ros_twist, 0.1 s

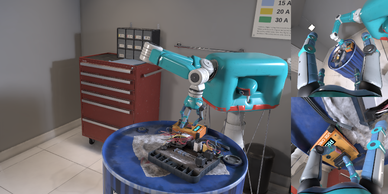R 306 -447 941, -6 -7 -100, -72 -69 9, 30, tips 0 -22 124, 95 0 110, 0 22 123, -96 0 108. L 424 37 1200, -38 -92 -10, -92 38 4, 126, tips 0 73 123, 73 0 123, 0 -73 123, -73 0 123. Camera 1312 -923 1397, -92 24 -30, 24 97 4

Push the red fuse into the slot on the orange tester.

right_twist: {linear: {x: -0.014, y: 0.008, z: -0.009}, angular: {x: 0.10, y: -0.02, z: 0.46}}
right_gripper: {position: 0.017}
right_thumb: {thumb_x: 0.000, thumb_y: 0.012, thumb_z: -0.001}
right_index: {index_x: 0.000, index_y: 0.000, index_z: 0.000}
right_middle: {middle_x: 0.000, middle_y: 0.000, middle_z: 0.000}
right_ring: {ring_x: 0.000, ring_y: 0.000, ring_z: 0.000}
left_twist: {linear: {x: 0.000, y: 0.000, z: 0.000}, angular: {x: 0.00, y: 0.00, z: 0.00}}
left_gripper: {position: 0.126}
left_thumb: {thumb_x: 0.000, thumb_y: 0.000, thumb_z: 0.000}
left_index: {index_x: 0.000, index_y: 0.000, index_z: 0.000}
left_middle: {middle_x: 0.000, middle_y: 0.000, middle_z: 0.000}
left_ring: {ring_x: 0.000, ring_y: 0.000, ring_z: 0.000}
